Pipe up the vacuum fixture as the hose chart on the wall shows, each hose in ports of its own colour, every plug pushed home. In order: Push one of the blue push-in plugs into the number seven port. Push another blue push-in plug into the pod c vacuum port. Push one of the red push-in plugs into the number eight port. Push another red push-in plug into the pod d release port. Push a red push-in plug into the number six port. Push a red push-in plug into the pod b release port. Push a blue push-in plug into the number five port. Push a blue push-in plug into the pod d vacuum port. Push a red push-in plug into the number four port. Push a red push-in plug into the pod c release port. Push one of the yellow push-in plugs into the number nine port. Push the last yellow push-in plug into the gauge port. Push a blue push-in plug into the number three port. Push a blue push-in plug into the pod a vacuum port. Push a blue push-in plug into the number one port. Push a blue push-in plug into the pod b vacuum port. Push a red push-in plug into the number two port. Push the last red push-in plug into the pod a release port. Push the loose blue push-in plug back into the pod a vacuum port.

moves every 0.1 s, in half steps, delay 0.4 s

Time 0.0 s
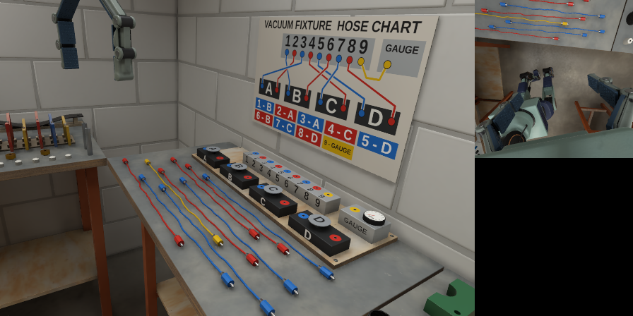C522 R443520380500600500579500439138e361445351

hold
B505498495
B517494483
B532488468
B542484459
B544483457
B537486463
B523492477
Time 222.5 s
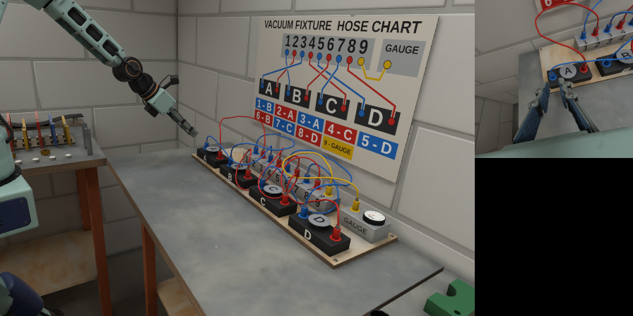C522 R462579515558573535552500415023e369471449

R484434442481500530500e529472457
R488446452483500523500
R492462467488502516500
R494476478492502512500
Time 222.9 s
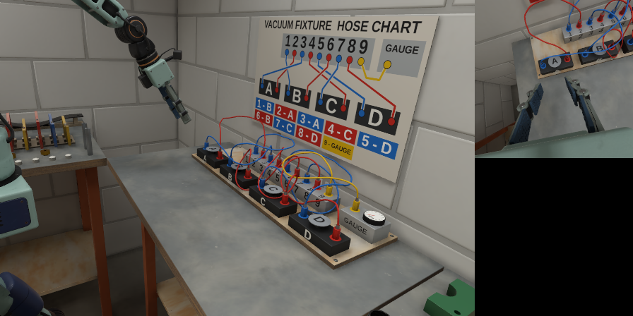C522 R457562501540588525552500415061e372457433

R499488490
R500496497
hold
hold
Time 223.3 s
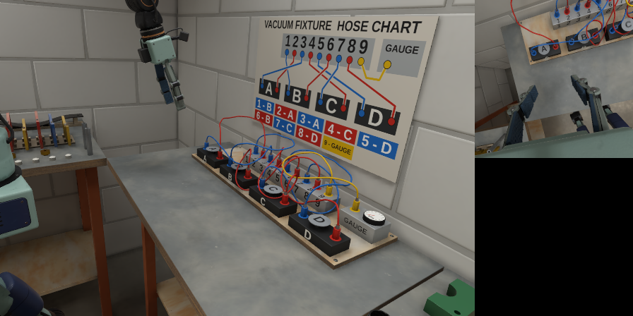C522 R454550491524596514552500415080e376452425

hold
hold
hold
hold
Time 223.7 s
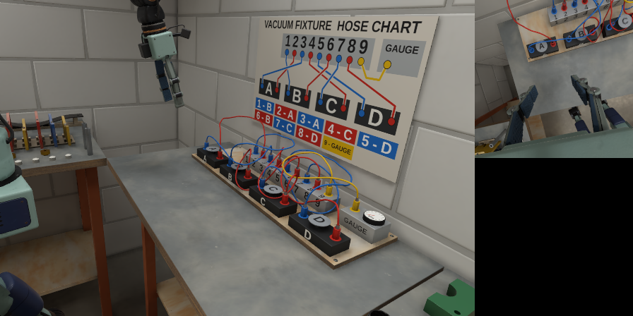C522 R454549489521597513552500414080e377452425

hold
hold
hold
hold
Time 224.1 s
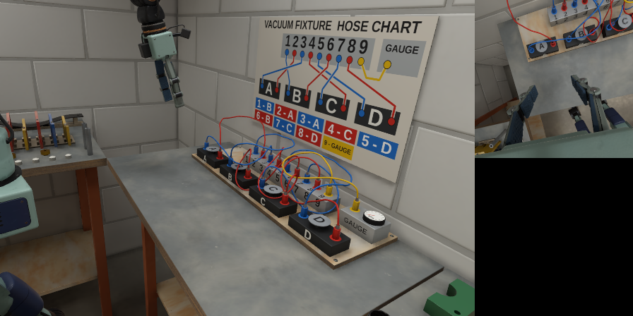C522 R454549489521597513552500414080e377452425

hold
hold
hold
hold
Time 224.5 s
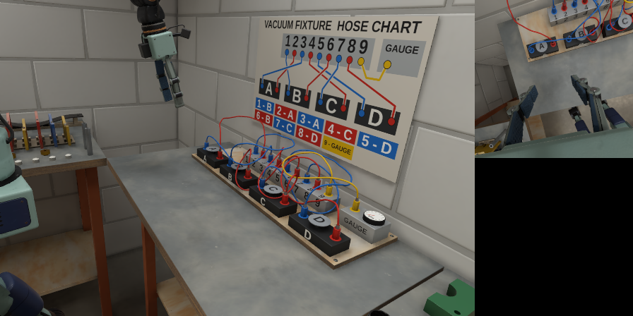C522 R454549489521597513552500414080e377452425

done
